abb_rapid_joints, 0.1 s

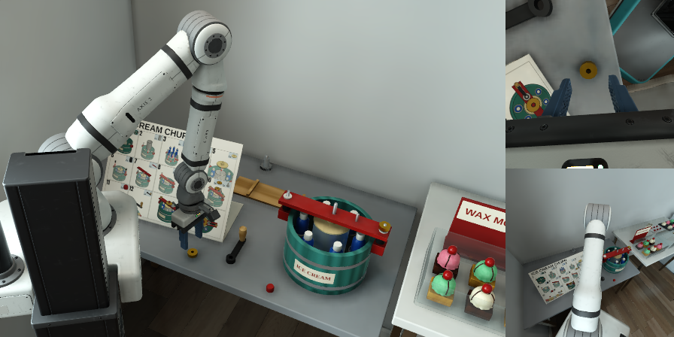R joints 69 49 142 0 -12 70, 165 -271 807, 0 0 -100, -66 75 0, 50. Torso joints 599. Base. Camera -897 -158 1852, 78 -20 -59, -21 -98 6
MoveAbsJ [68.8,49.4,142.2,-0.5,-11.7,70.4], vmax, fine, tool0;
g_MoveTo 49.9;
Set_torso [599.3];
Set_base [0.0,0.0,0.0];

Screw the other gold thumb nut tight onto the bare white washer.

MoveAbsJ [68.7,51.1,141.4,-0.4,-12.4,70.4], vmax, fine, tool0;
